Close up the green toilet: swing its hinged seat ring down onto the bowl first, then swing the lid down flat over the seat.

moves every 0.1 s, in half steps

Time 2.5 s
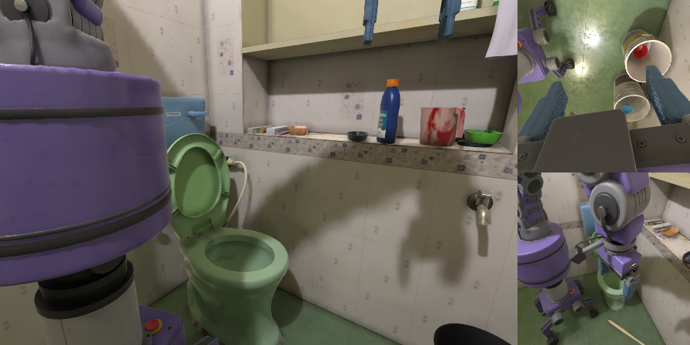C515 R554475355500600499596500473094e503382352

R448508553499504504500
R435512566501504506497
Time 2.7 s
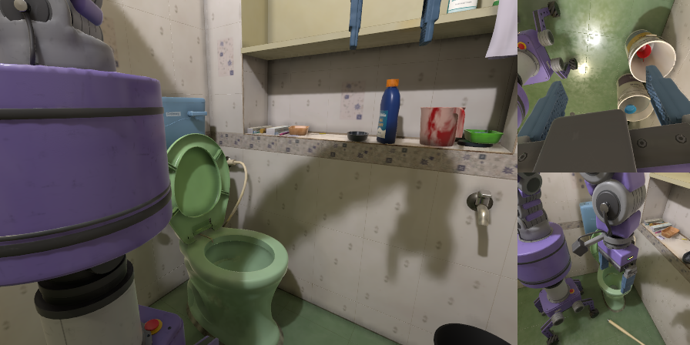C515 R549477361499600499596501472094e501381356

R429512573499504504500
R426512579499506504494
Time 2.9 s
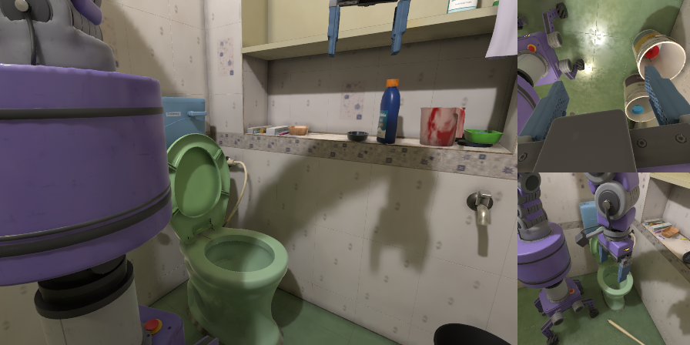C515 R541478369498600498595502470091e497379360

R426514579501506506500
R426514576501504506497
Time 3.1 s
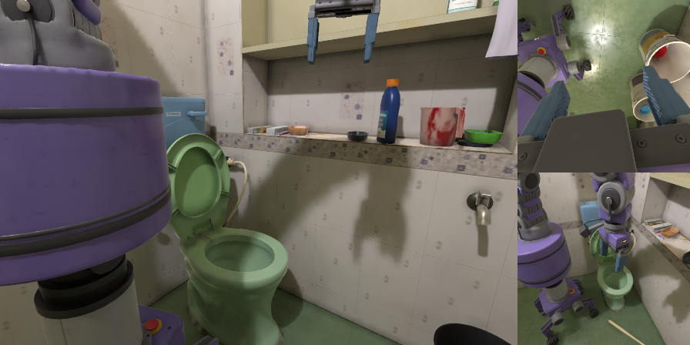C515 R534480377496600498595503468088e494378366

R428512578501504506500
R425512578499506507496
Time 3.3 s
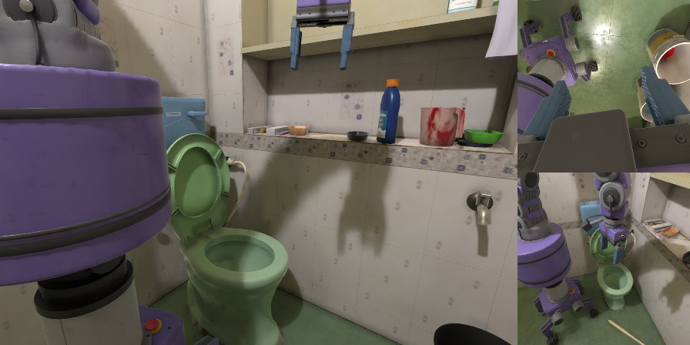C515 R526482385495600497594504466085e491377372

R425514578499506507500
R425516578501504506496
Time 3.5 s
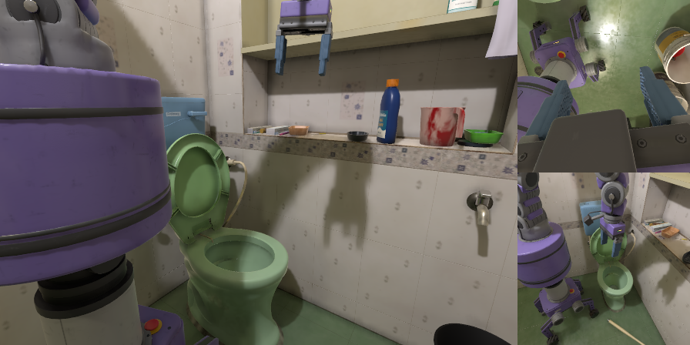C515 R518484393492600496593506464081e488377379

R426514579501504506500
R425512578501504506496
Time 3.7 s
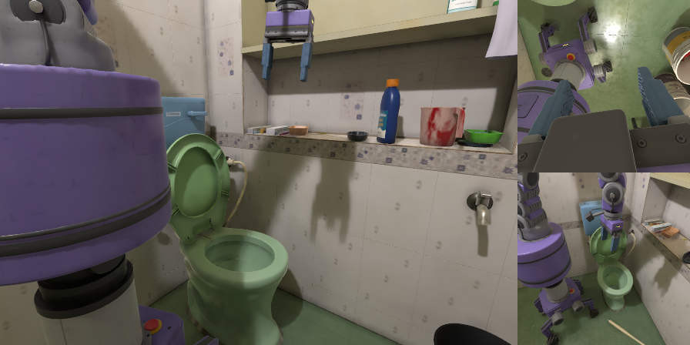C515 R511486402491600496592507463077e485377386

R423514577499506507500
R423514577499506507496
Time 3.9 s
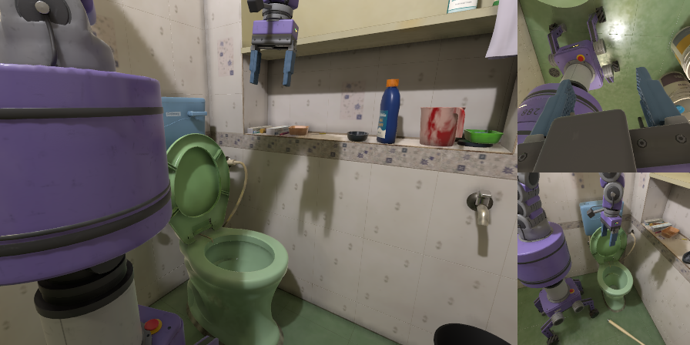C515 R503488410489599496591509460073e481378393

R425514578501504506500
R425514578499504504496
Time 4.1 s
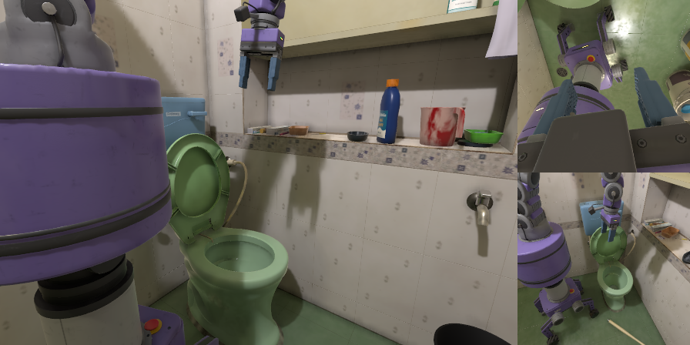C515 R495490418487599496591510459069e478378400

R425514578499506504500
R426514579501506506496
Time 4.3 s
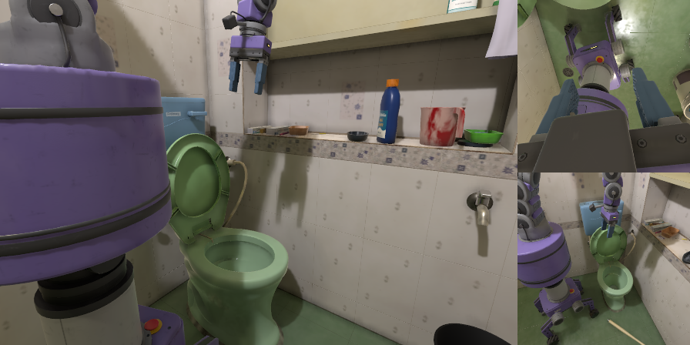C515 R488491427486599495590511457065e473380408

R426514576501504506500
R425514578501504506500
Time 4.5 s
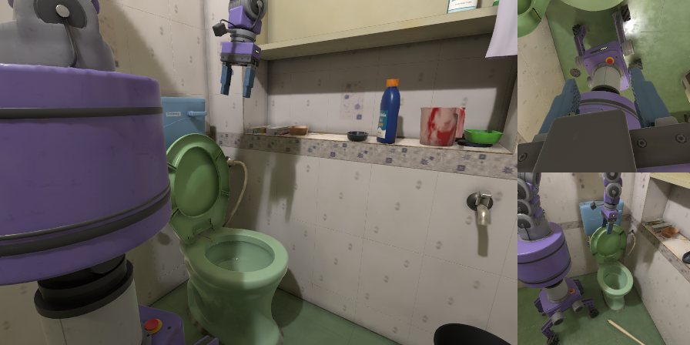C515 R480493435484599495589512455061e470381415

R424516580501504506500e458518569
R425514578501506506495
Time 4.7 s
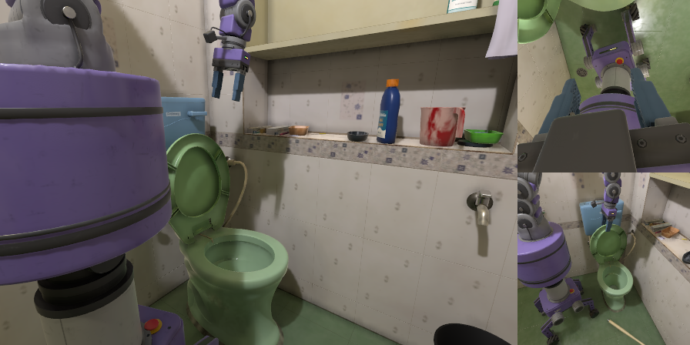C515 R472495443482598494588513454061e465383423

R425514578501506506500
R425514578501506506500
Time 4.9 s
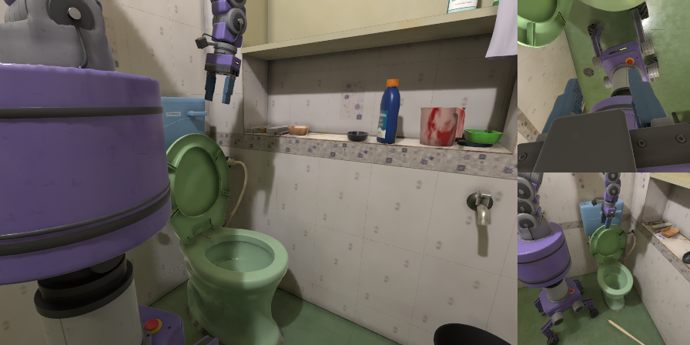C515 R465497451480598494586515452056e460385430

R425514578501504506500
R425514578501504506500
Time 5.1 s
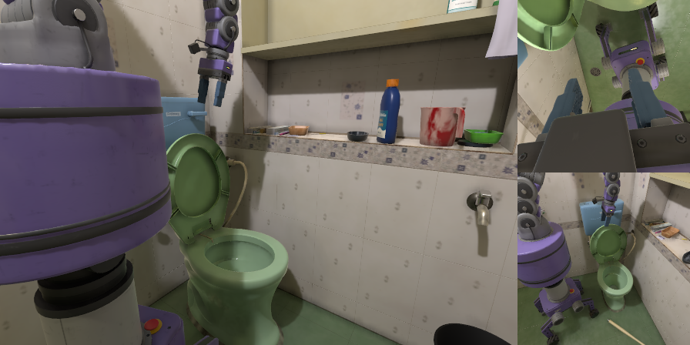C515 R457499460479597494585516450056e456387436

R425514578502506504500
R425514578502506504500
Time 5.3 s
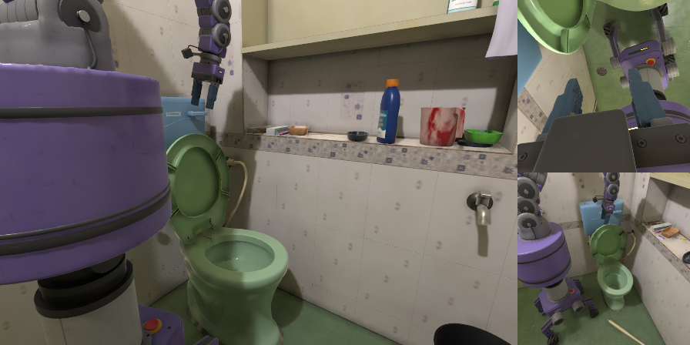C515 R449501468477597494584517448056e450390443

R425516575501506506500
R425516575499504507500
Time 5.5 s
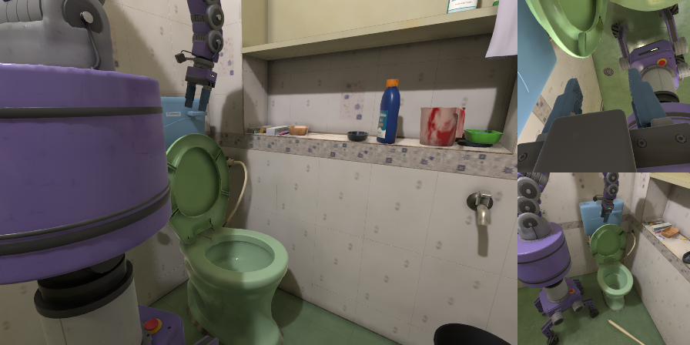C515 R442503476476597494583517446056e445393449

R427512575501504506500
R433514569501506506500
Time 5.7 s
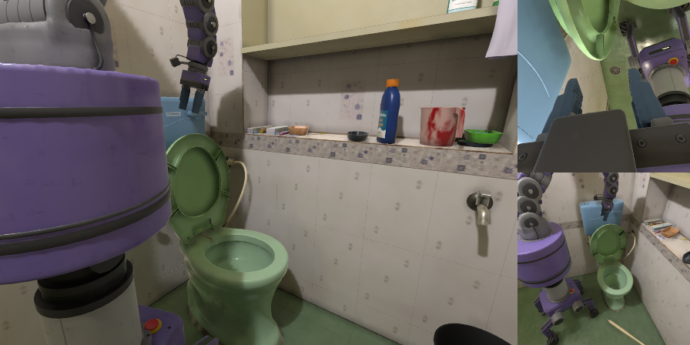C515 R434504484474596493582518445056e441396455

R447510557
R462506539502502504500
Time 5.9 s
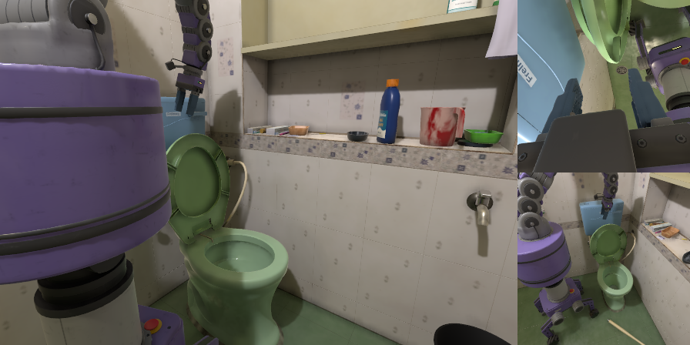C515 R428506491473596494580519444056e437399459

R479502519
hold
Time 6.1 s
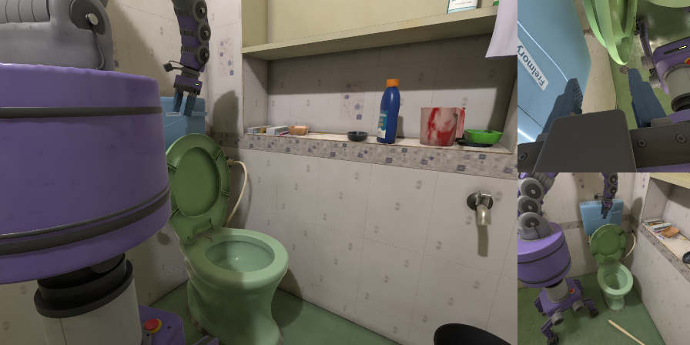C515 R425507494472596494580520443056e436401461

hold
hold
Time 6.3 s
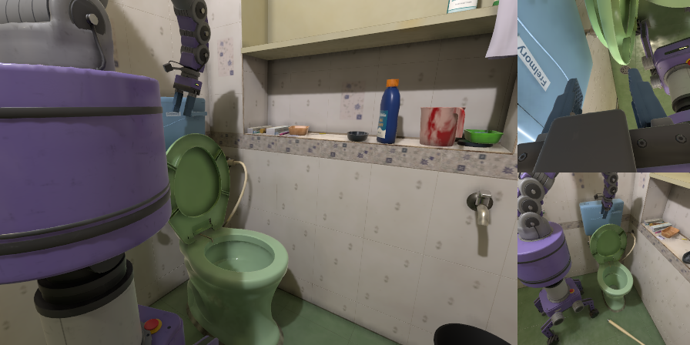C515 R425506494472596494580520444056e436401461

R501496498
hold
R503494497
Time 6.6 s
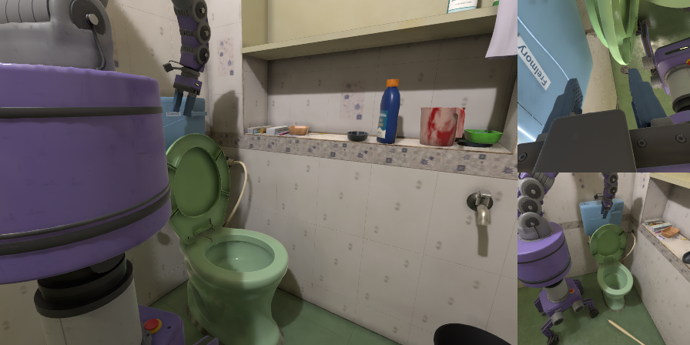C515 R425506494471596495580521444056e436401460

R504494495
hold
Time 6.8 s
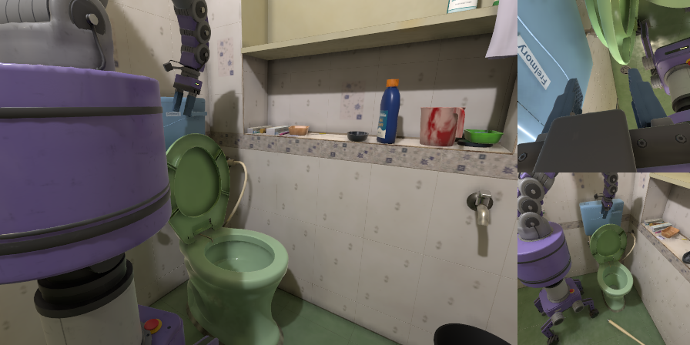C515 R425506494471596495580521444056e436400460

hold
hold
R501498498
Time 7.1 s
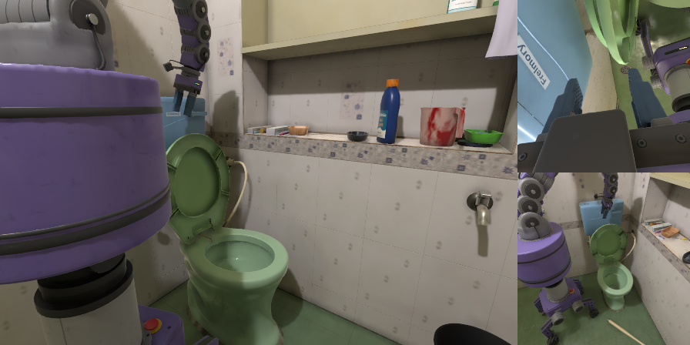C515 R426506494471596495580521444056e436400460

R501510498e499516502
R501528498e497534500
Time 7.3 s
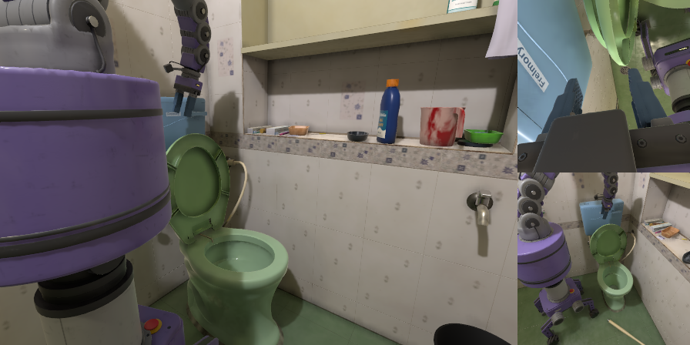C515 R426508494471596495580521444056e436401460

R500540497e499546502
R501544498e500548503
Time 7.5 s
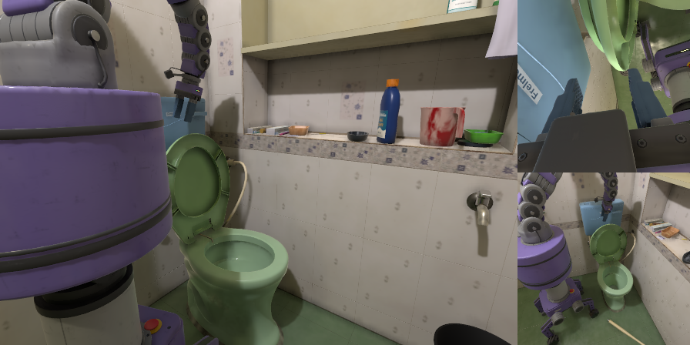C515 R426513494471596494580521444056e436406460

R501540498e500546503
R501530498e500536500
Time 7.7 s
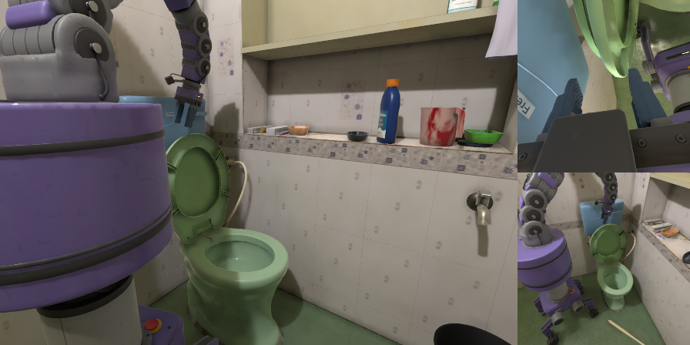C515 R426518494471596494580521443056e436411460

hold
R501500498
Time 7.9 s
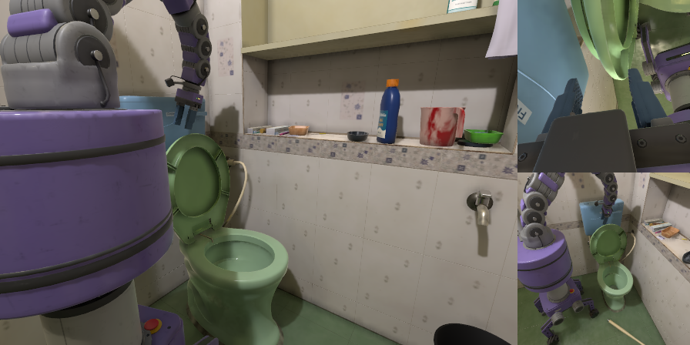C515 R426518494471596495580521444056e436413460

hold
hold
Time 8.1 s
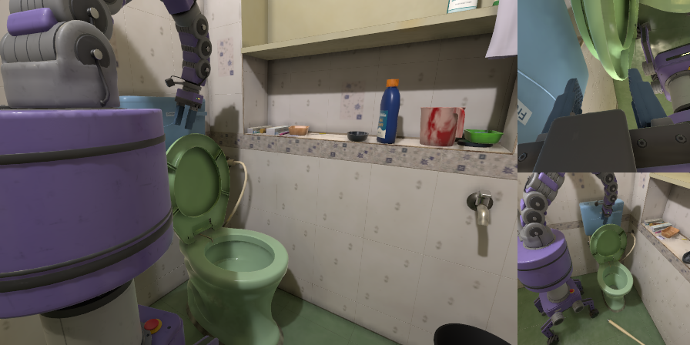C515 R426519494471596494580521444056e436413460

hold
R499512494
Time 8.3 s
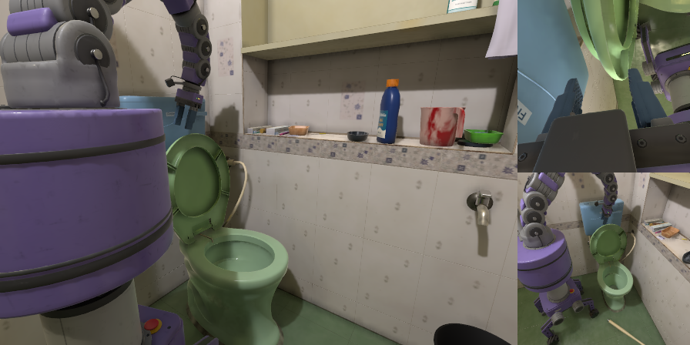C515 R426519494471596495580521444056e436413460

R496526492500500500497
R495534491
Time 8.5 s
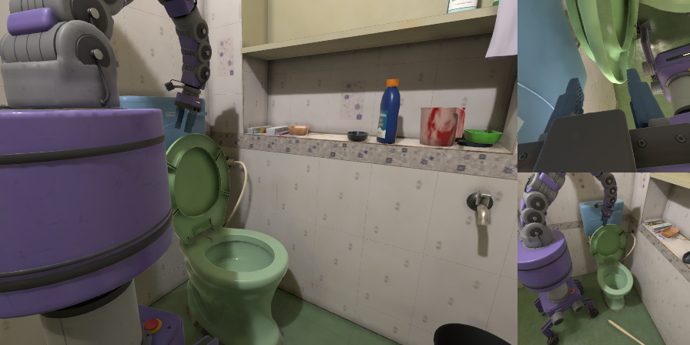C515 R425523493471596494580521444053e436415461

R494534492503500500495
R494534495
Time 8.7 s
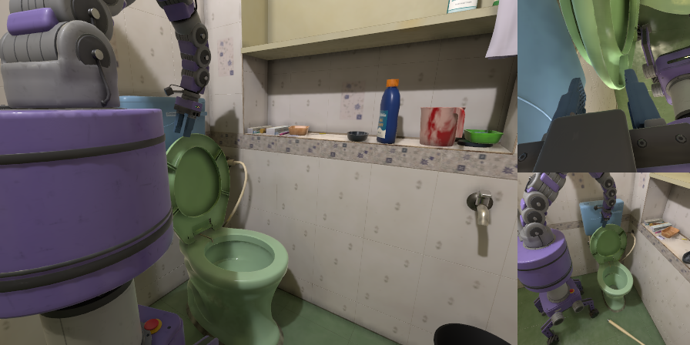C515 R424527492471596495580521444048e436418462

R491528495500502500472
R494518495
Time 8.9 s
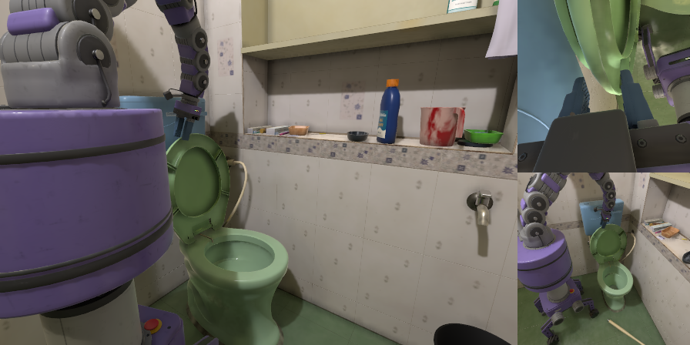C515 R423530492471596495580521443035e436420463

R499508494
R516500487
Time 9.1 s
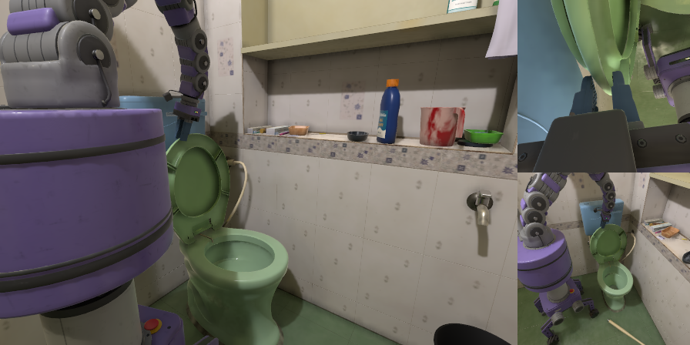C515 R424530492471596495580521443022e436421463

R533496476
R557498459502500501500
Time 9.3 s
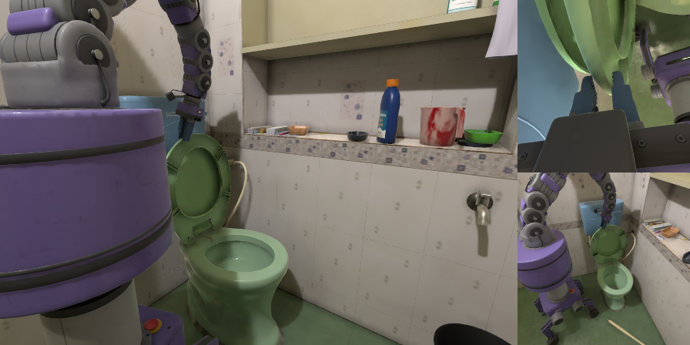C515 R428530489471596495579521443022e439420462

R576502446
R585508441503500503500
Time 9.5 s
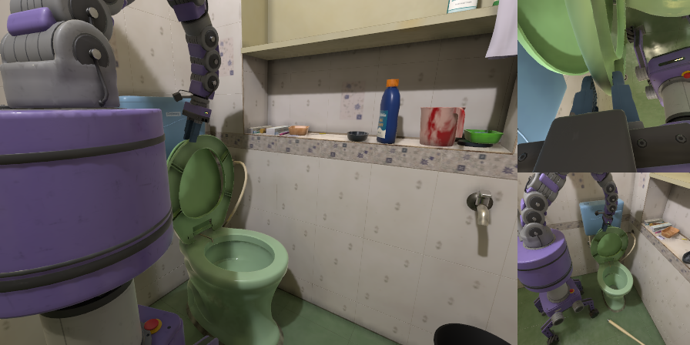C515 R436531483470595496579522443021e446420458

R591512438503500505500
R589518436505500507500
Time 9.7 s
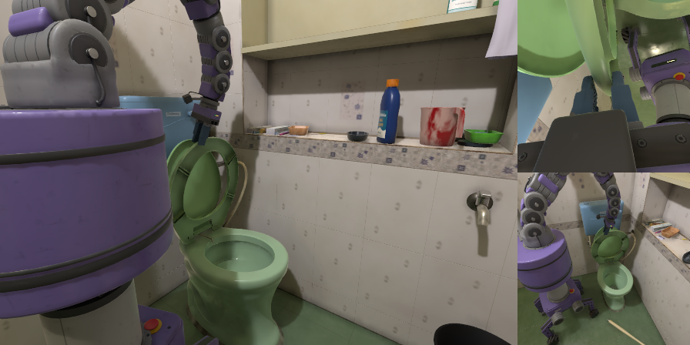C515 R446533476468595498579526444021e456420453

R587524439505500507510
R585532441506500508500
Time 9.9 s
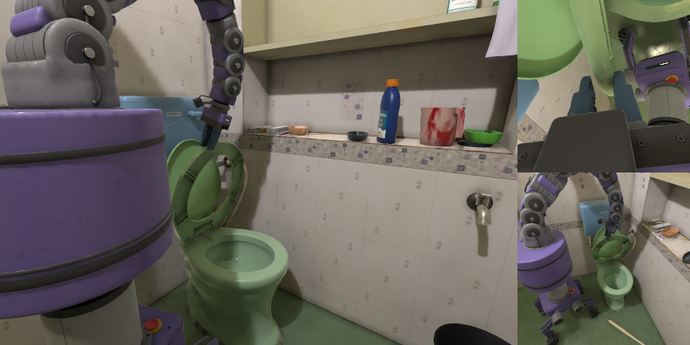C515 R454536470465594500578529444029e467423448

R583542441506500508511
R579550443506500508500
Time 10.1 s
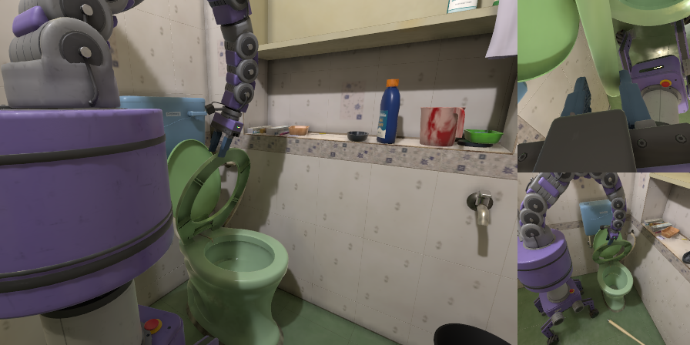C515 R463541464462592502577533445036e478427442

R572558445505500507512
R568564450505500507500
